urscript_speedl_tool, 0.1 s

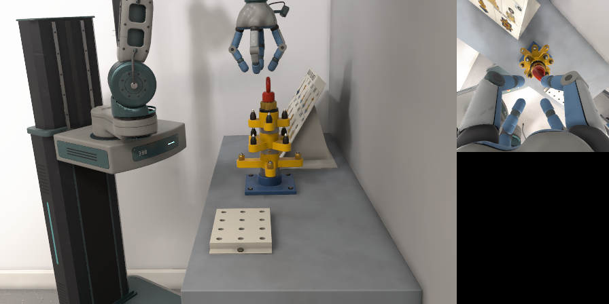R 73 140 1250, 1 100 0, -18 0 -98, 51, tips 0 -35 157, 34 0 157, 0 35 158, -35 0 157. Base. Camera 482, -1 29 96, 100 4 0

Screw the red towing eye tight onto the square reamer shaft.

speedl(in_tool([-0.204, 0.009, -0.008, 0.00, 0.00, 0.00]), a=5)
rq_move(175)
set_thumb([0.000, 0.000, 0.000])
set_index([0.000, 0.000, 0.000])
set_middle([0.000, 0.000, 0.000])
set_ring([0.000, 0.000, 0.000])
set_base([0.000, 0.000, 0.00])
